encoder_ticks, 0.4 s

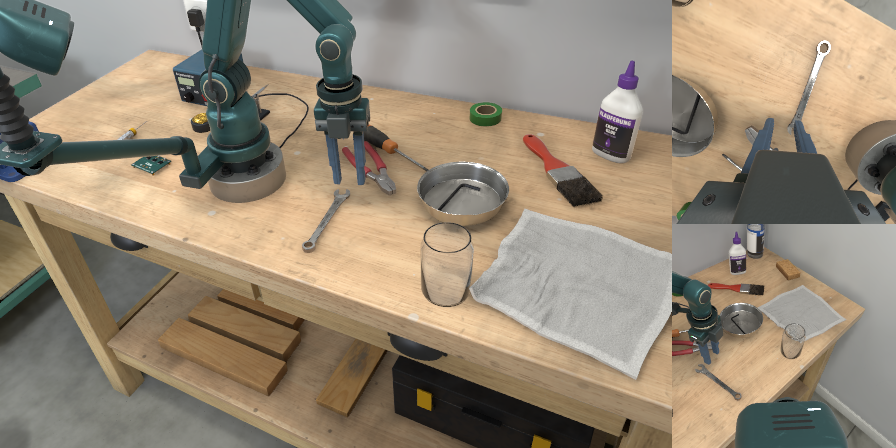R joints -3 12 124 0 43 83, 225 -30 66, 1 0 -100, -98 -18 -1, 29. Camera 557 -785 640, -34 70 -63, 93 36 -10
2017,2186,3462,2046,2537,2990,29

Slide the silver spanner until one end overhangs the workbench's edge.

2037,2218,3594,2048,2381,3082,29
